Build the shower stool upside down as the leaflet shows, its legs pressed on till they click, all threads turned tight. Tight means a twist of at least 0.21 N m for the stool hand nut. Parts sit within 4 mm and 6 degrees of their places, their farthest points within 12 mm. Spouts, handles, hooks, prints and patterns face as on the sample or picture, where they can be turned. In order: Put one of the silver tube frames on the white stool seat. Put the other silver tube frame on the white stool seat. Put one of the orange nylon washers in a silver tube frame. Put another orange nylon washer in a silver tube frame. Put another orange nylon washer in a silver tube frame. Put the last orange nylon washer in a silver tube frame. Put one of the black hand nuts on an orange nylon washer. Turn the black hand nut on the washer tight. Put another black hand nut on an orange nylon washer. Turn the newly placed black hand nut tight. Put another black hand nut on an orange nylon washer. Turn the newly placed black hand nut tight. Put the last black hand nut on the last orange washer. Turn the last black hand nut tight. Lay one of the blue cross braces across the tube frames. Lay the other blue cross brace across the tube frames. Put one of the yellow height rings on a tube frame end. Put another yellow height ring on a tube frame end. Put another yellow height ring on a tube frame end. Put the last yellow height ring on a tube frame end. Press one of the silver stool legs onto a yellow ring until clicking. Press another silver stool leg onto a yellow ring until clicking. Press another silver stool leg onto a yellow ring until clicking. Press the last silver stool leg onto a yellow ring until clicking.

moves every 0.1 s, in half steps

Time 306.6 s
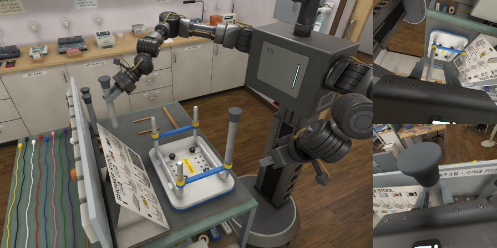C537 R415630461428550452444500583029e477582556 L559632376476582553409500459045e640570338

R594446429500488500500
R594454423500486500500e501456446
R595460422500486500500
R593464420501488499500
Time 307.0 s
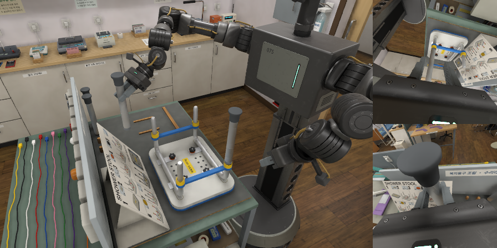C537 R433621447432550446437500578029e477574547 L559632376476582553409500459045e640569338

R593468417501488499500
R590472415500488500500
R590476415500488500500e515464416
R592478413500488500500e520466412
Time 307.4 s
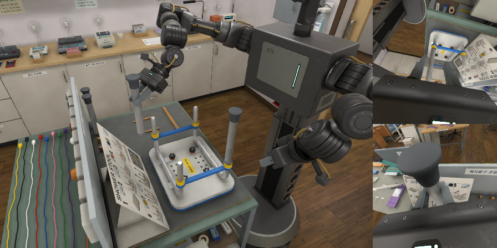C537 R451615430437550440431500572029e479568531 L559632376477582553409500459045e640569338

R592480413500488500500e524470410
R592482413500488500500e528474411
R590484415500488500500e532476413
R592486413500486500500e536480411
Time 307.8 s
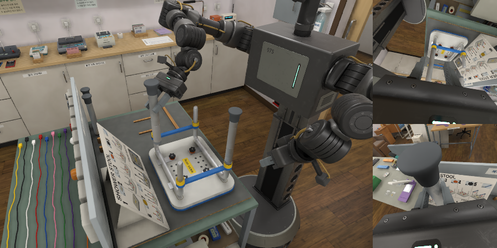C537 R469612413443550436425499566029e484562513 L559632376477582553409500459045e640569338

R589490413499488499500e539486414
R582500421499488499500
R571510432500490500500
R547524459
